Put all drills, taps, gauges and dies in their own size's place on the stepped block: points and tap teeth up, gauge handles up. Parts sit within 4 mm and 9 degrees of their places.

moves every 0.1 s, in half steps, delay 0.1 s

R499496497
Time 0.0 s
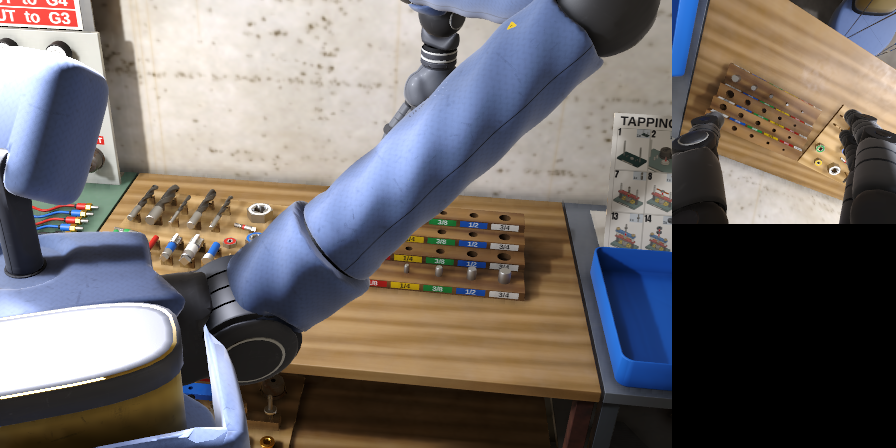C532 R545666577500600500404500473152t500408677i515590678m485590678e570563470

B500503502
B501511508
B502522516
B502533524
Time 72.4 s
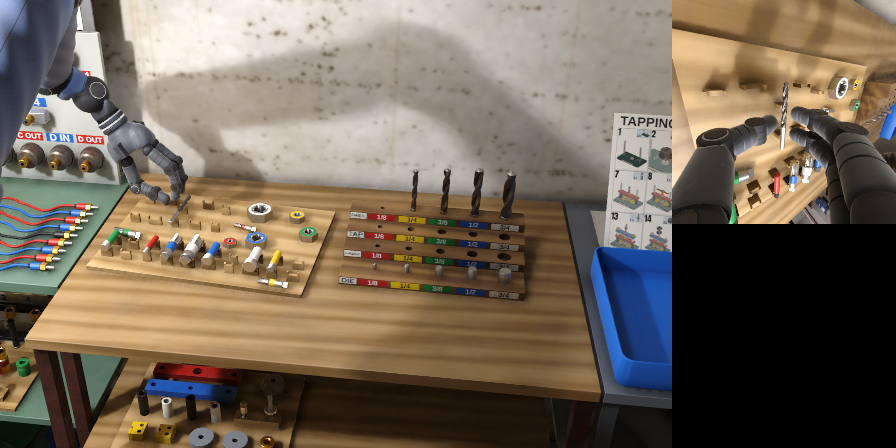C532 R412721645556582488580442482016t500480676i515518678m485518678e390584569

hold
hold
hold
R501496496
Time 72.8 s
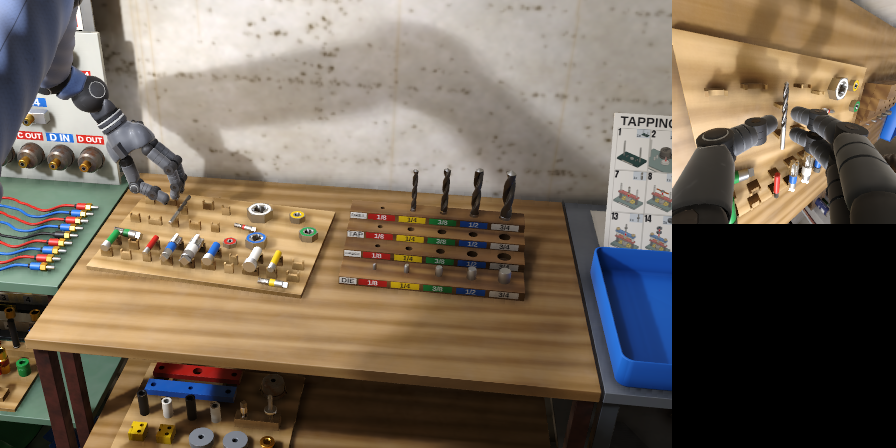C532 R412721645556582489580443483016t500480676i515518678m485518678e390584568

R504494495
hold
hold
hold
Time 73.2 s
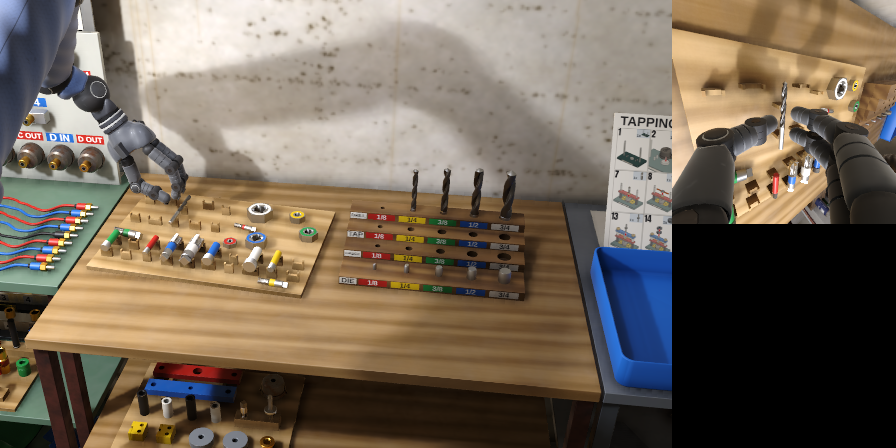C532 R412721644556582489580443482016t500480676i515518678m485518678e390583568

hold
hold
hold
R507506494
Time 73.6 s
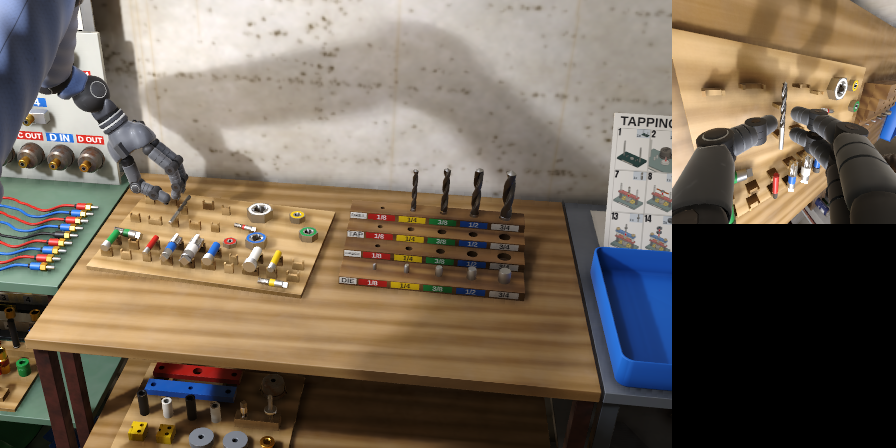C532 R412721644556582489580443482016t500480676i515518678m485518678e390583568

R512518492
R516524491500502500500
R516522493
R515518495502500501500
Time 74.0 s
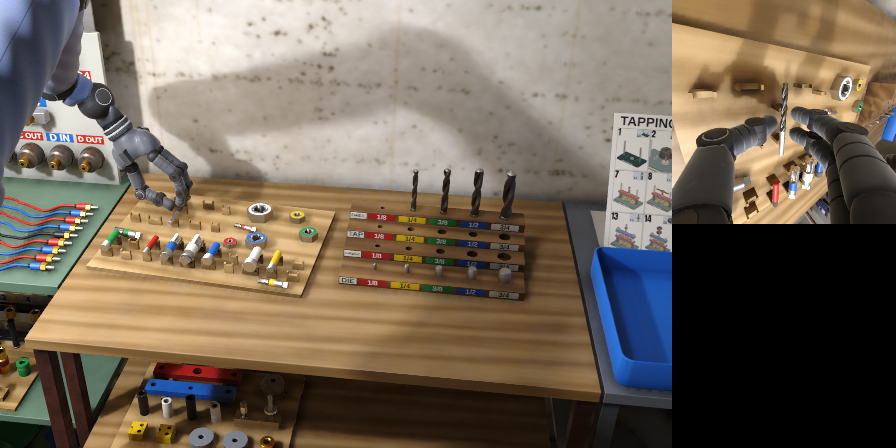C532 R415725644556582488580443482016t500480676i515518678m485518678e392586569

R511512494e510524508
Re506520507
R501498496
hold
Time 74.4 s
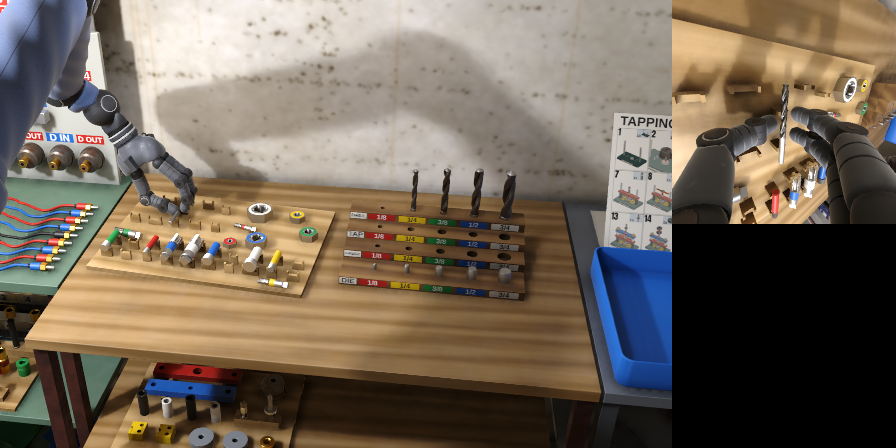C532 R417728643556582489580443482016t500480676i515518678m485518678e394588569

hold
Rt500503500i500496500m500497500
Rt500504500m500496500
Rt500504500i500495500m500496500
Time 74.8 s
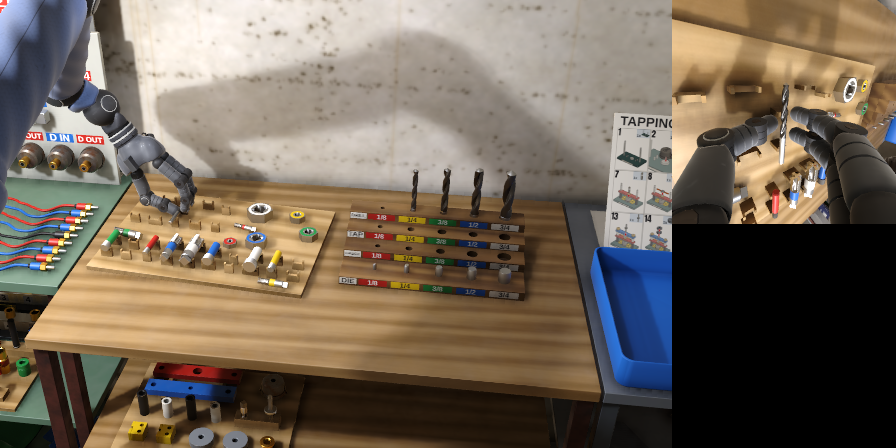C532 R417728643556582489580443482013t500481676i515516678m485517678e394588569

Rt500504500i500495500m500496500
Rt500504500i500495500m500496500
Rt500499500i500501500m500496500
Rt500502499i500498499m500499499
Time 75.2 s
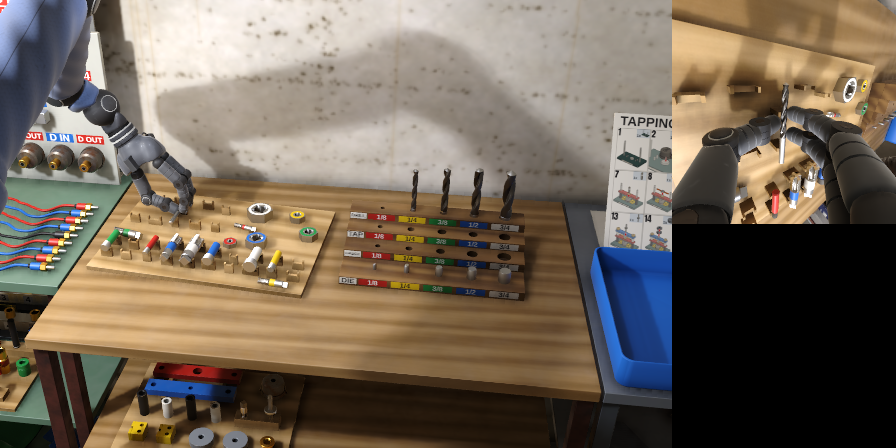C532 R417728643556582489580443482006t500485677i515513679m485513678e394588569

Rt500507497i500493497m500496498
Rt500513495i500489496m500493497
Rt500513494i500489495m500491496
Rt500512495i500489496
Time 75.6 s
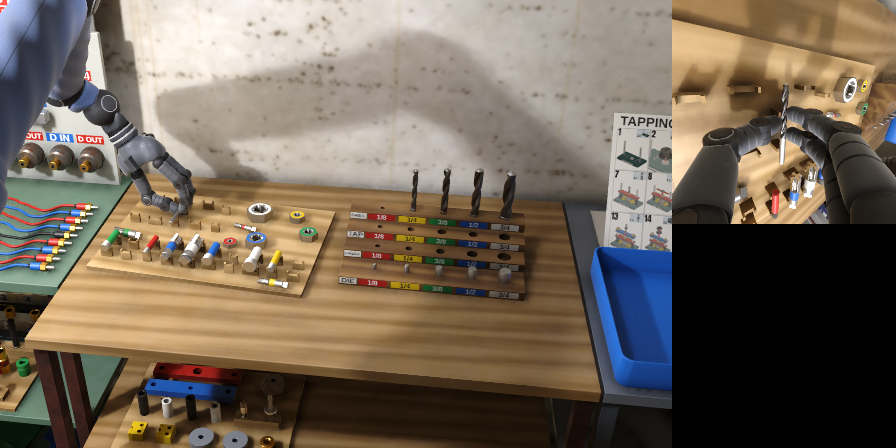C532 R417728643556582489580443482004t500486676i515512678m485513678e394588569

hold
hold
R499480497
R501460496
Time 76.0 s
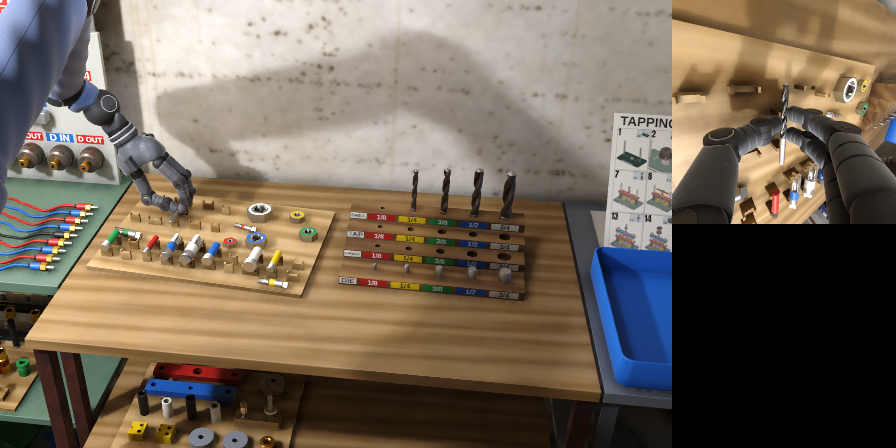C532 R417728643556582489580443482003t500486676i515512678m485512677e394588569

R508440495506502502500
R520430493511504504500
R537442488519506507500
R547460488525506507500
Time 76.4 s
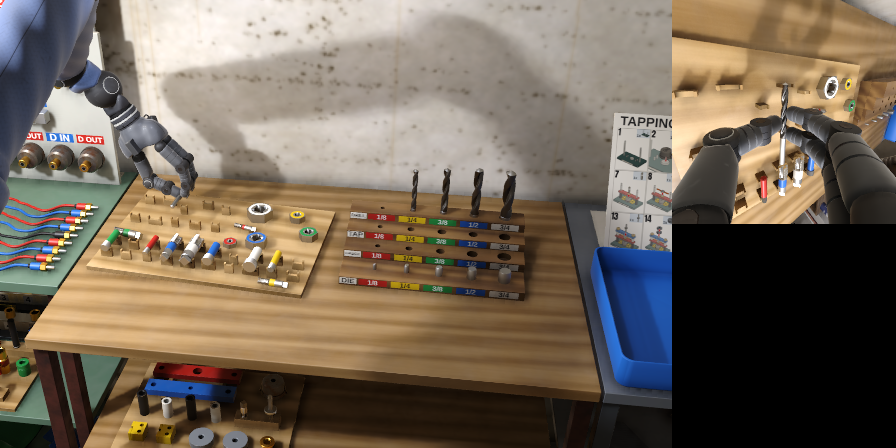C532 R420716643554584493581446477003t500486676i515512678m485512677e400580565

R553476486527506508500e580466458
R553480486529506509500e563456454
R553478484531506508500e554450450
R558476482536504507500e549448444
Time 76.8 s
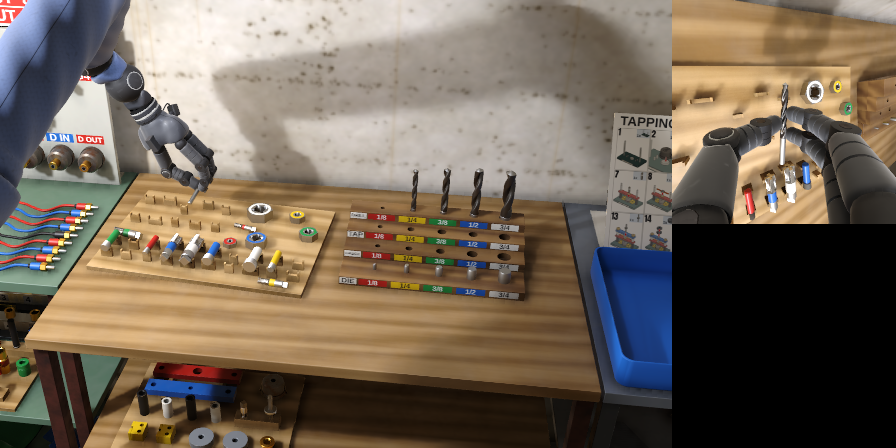C532 R431712641548587508583458463003t500486676i515512678m485512677e419569554

R561476481538504508500e548452443
R563478481536504507500e565470443
R564480484535502505500e579486445
R567482483535502503500e578494447
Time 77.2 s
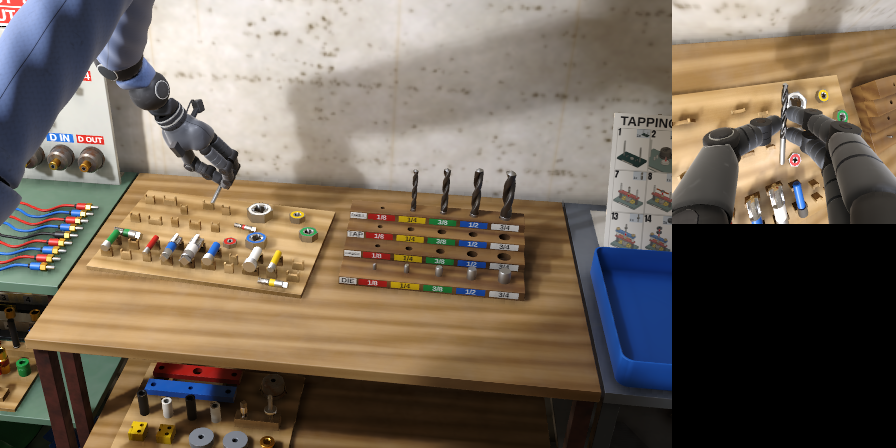C532 R445708638544584530583473452003t500486676i515512678m485512677e431558540

R572480481538502502500e572494446
R574480479539502498500
R577480478538502495500
R581482480537502493500
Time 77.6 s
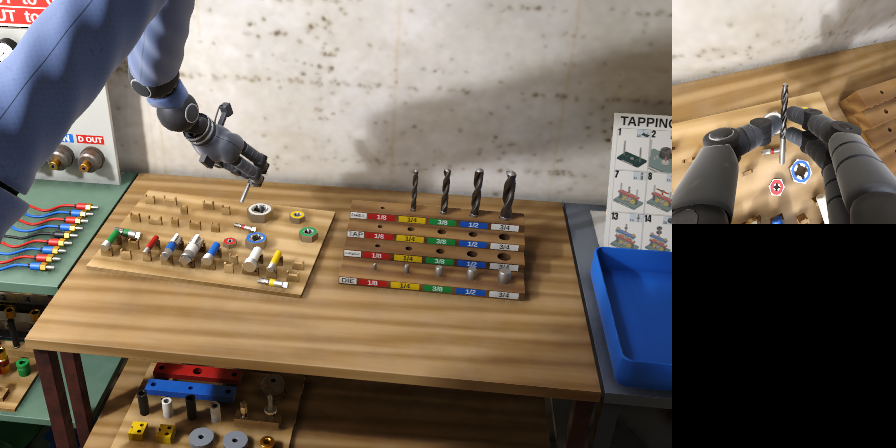C532 R461704635545573551583488445003t500486676i515512678m485512677e446554527

R587484480537504488500
R591486480535506486500
R591486480535508486500
R591486480534508483500
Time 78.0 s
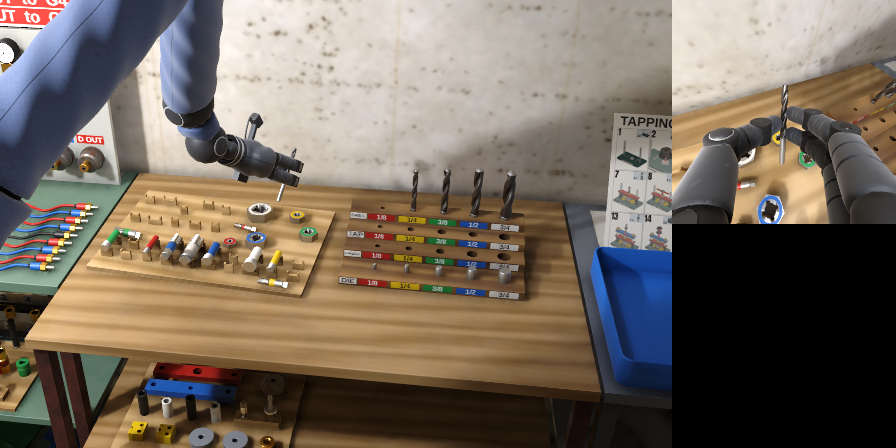C532 R480701631552554567580496440003t500486676i515512678m485512677e453555521

R594486478531510480500
R598486480530512477500
R597488482528512477500
R600492481529514475500
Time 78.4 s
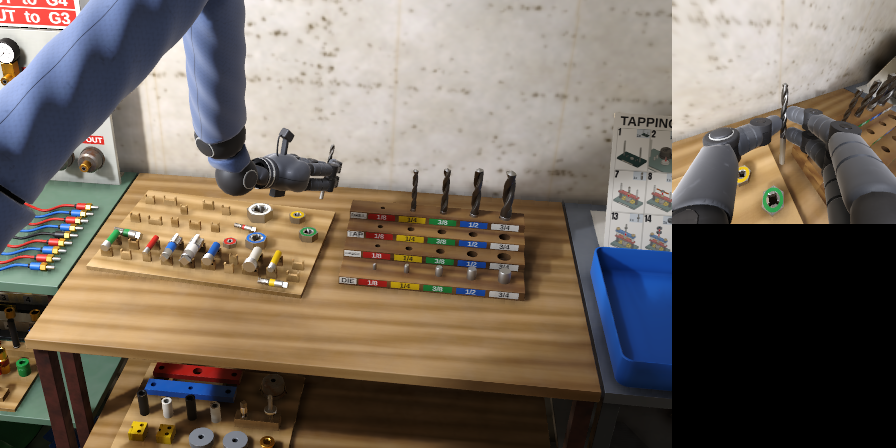C532 R501698627563529572575499434003t500486676i515512678m485513677e457561523

R598494480526516476500
R592502484524516477500
R579510490519514479500
R553520497512510485500
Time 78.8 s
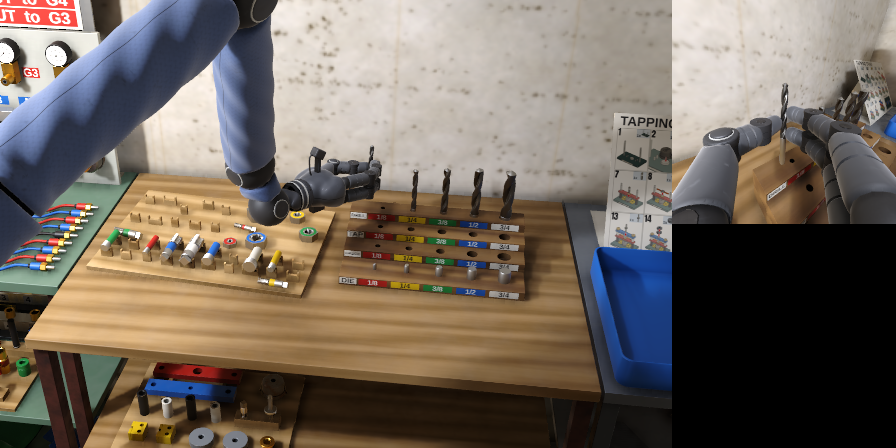C532 R521698624573506568568500427003t500486676i515512678m485513677e465574526

R527524502
R509514499503502497500
R501502496
hold
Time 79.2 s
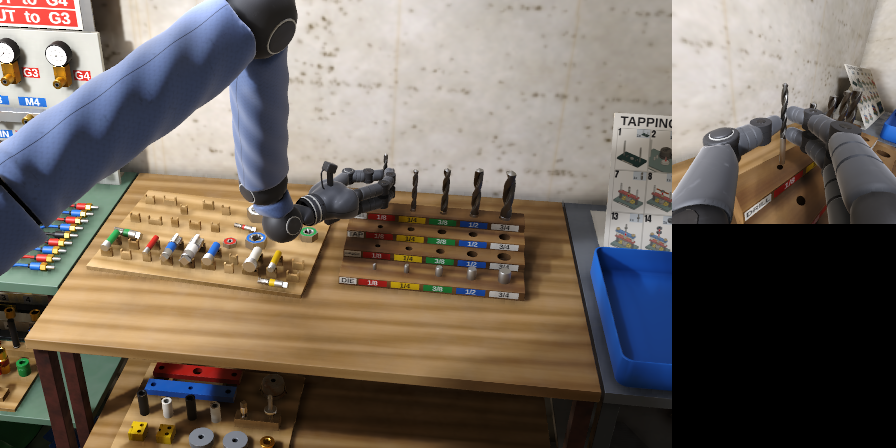C532 R527702624575499566566499425003t500486676i515512678m485512677e471586527

hold
hold
hold
R496496499
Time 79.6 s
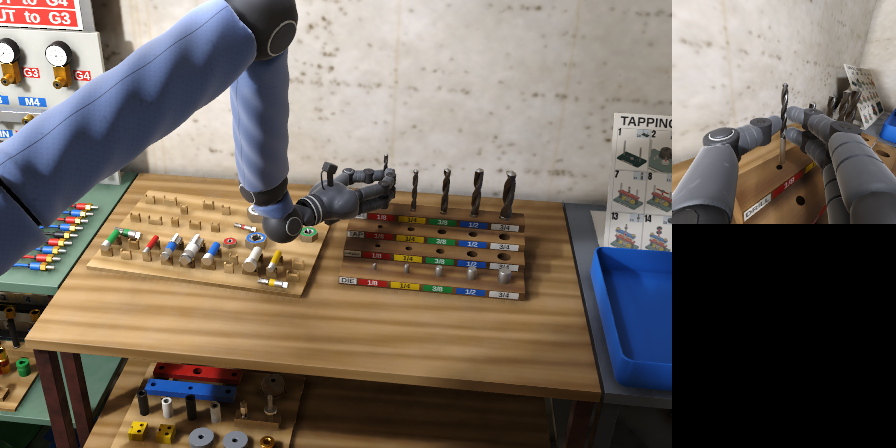C532 R527702624575499566566499425003t500486676i515512678m485512677e471586527

R496496499
hold
hold
hold
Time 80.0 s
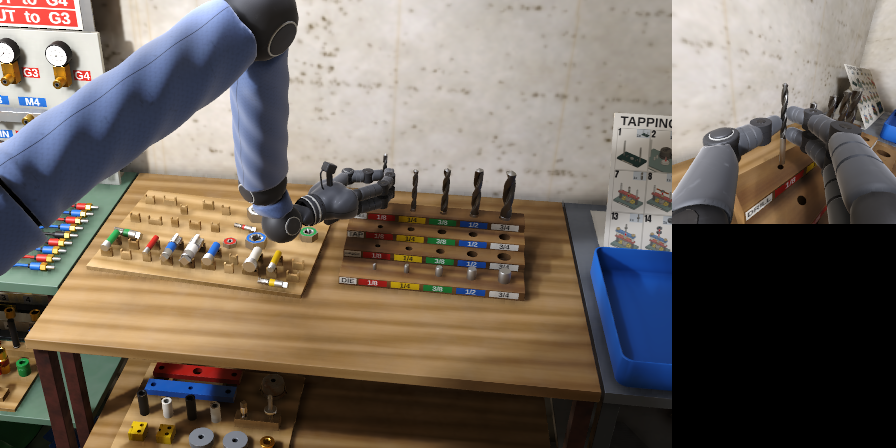C532 R527702624575499566566499425003t500486676i515512678m485512677e471586527

hold
hold
hold
hold
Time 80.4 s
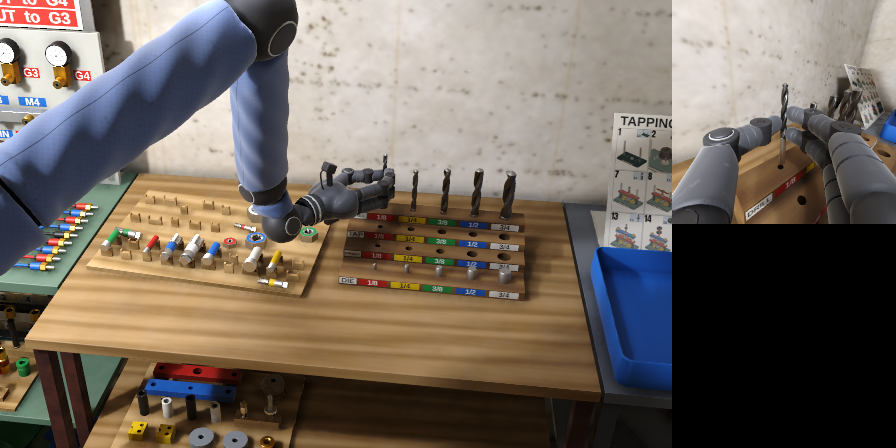C532 R527702624575499566566499425003t500486676i515512678m485512677e471586527

R500496496
hold
hold
hold
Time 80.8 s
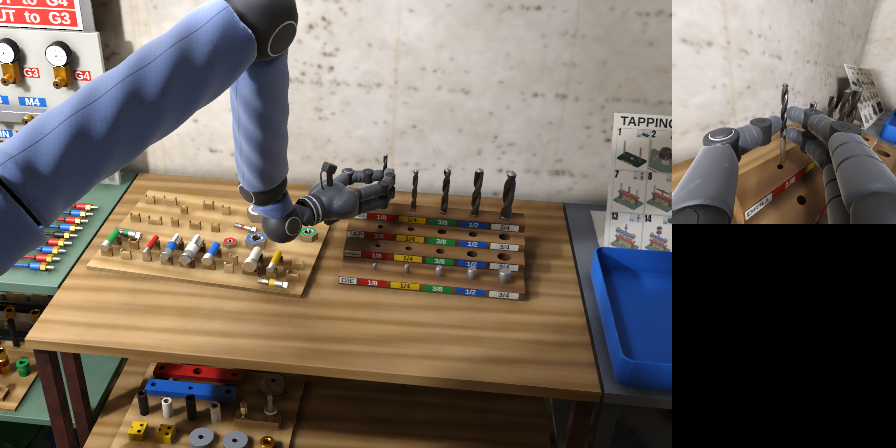C532 R527702624575499566566499425003t500486676i515512678m485512677e471586527

hold
hold
hold
R499496497502500501500
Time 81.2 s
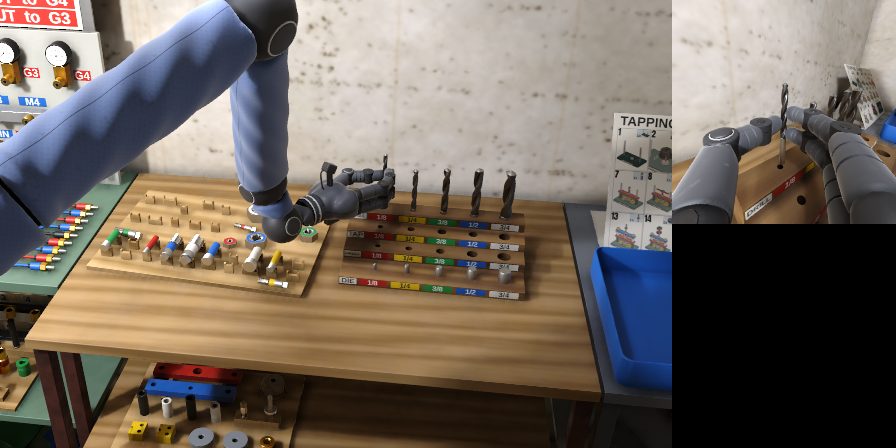C532 R527702624575499566566499425003t500486676i515512678m485512677e471586527

R499498497504500500500
R499500497
R499502497503500499500
R499502497503500499500
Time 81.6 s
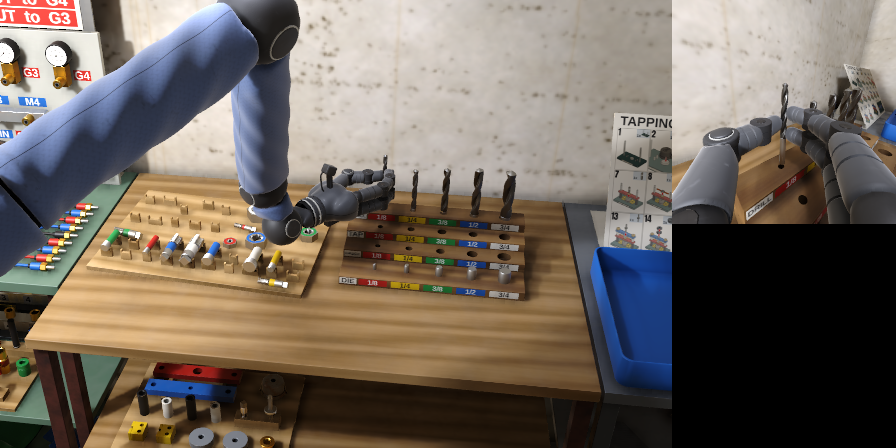C532 R527703624575498566566501425003t500486676i515512678m485513677e472588527

R497504497503500499500
R499504497
R499506497
R500510496
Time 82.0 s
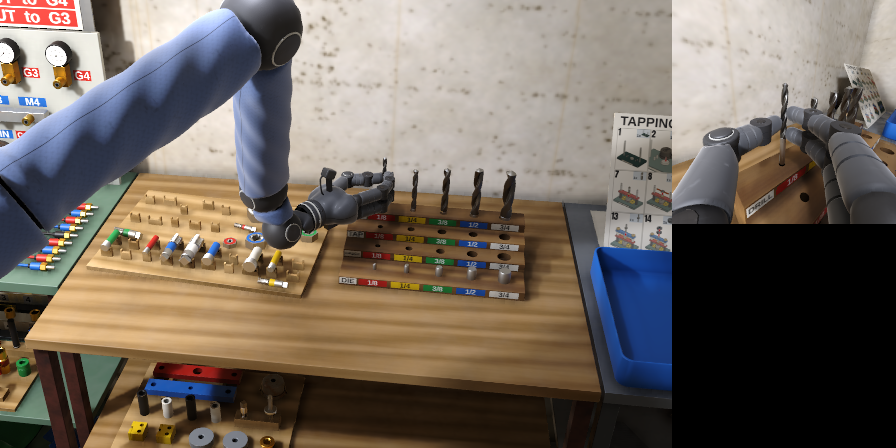C532 R527705625575497566566501425003t500486676i515512678m485513677e473590528

R500518496
R499524497
R499526497
R500522496
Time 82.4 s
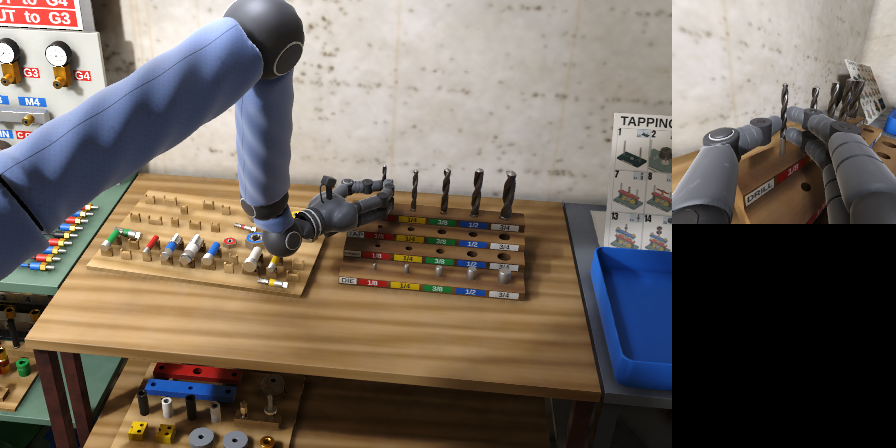C532 R527709625575497566566501425003t500486676i515512678m485513677e473594529

R498518495
R499508497
R499500497
hold
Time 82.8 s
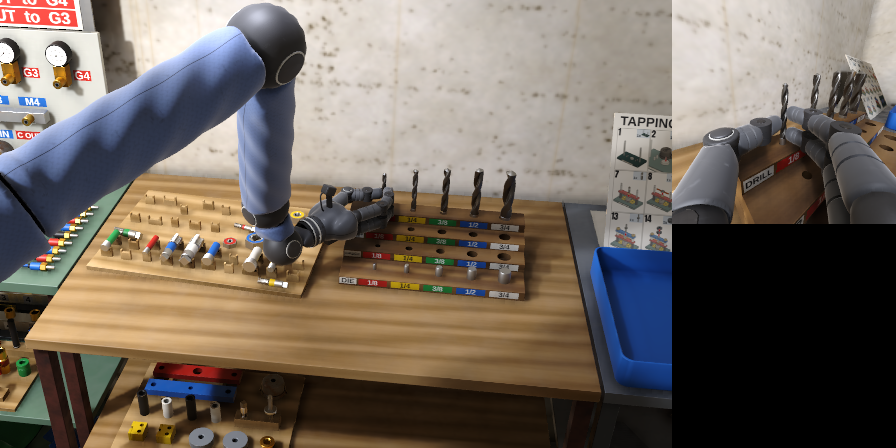C532 R527713625575496566566501425003t500486676i515512678m485512677e474598530

hold
Rt500509497i500491497m500494498
Rt500503499i500497499m500498499
Rt500499500i500501500m500501500
